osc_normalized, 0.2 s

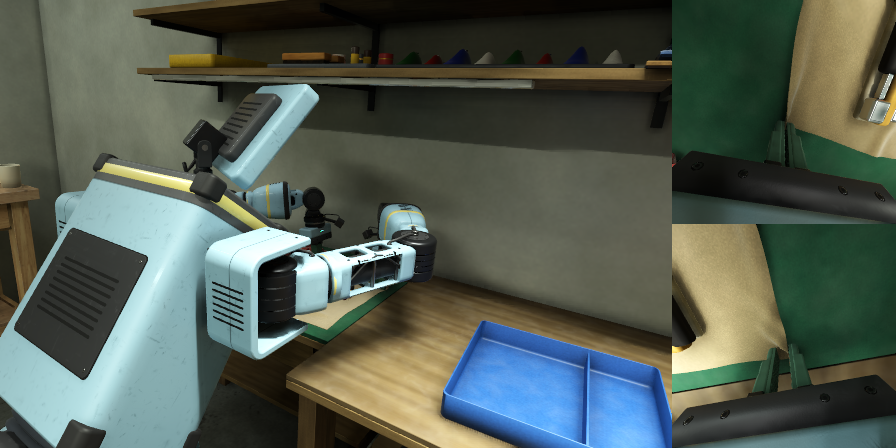R 640 -196 13, -4 0 -100, 100 0 -4, 15. L 634 45 21, -1 -13 -99, -100 0 1, 2. Base. Camera -428 -712 513, 81 53 -27, 56 -83 5

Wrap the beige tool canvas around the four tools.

[-0.020, -0.003, 0.000, -0.012, -0.008, 0.001, 0.85, 0.000, 0.000, 0.000, 0.000, 0.000, 0.000, 1.00, 0.000, 0.000, 0.000]
